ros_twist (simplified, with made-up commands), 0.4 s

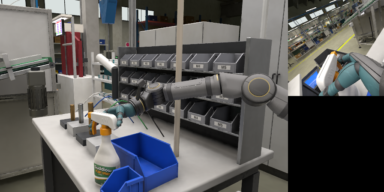R 544 -445 1038, 76 55 -33, 52 -83 -19, 81, tips 13 -11 103, 18 84 106, 4 87 105. Camera 812 152 1237, -56 -81 -17, -83 56 0

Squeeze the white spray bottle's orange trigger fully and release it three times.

twist: {linear: {x: 0.000, y: 0.000, z: 0.000}, angular: {x: 0.00, y: 0.00, z: 0.00}}
gripper: {position: 0.058}
thumb: {thumb_x: 0.002, thumb_y: 0.044, thumb_z: 0.001}
index: {index_x: -0.002, index_y: -0.036, index_z: -0.004}
middle: {middle_x: -0.001, middle_y: -0.022, middle_z: -0.001}
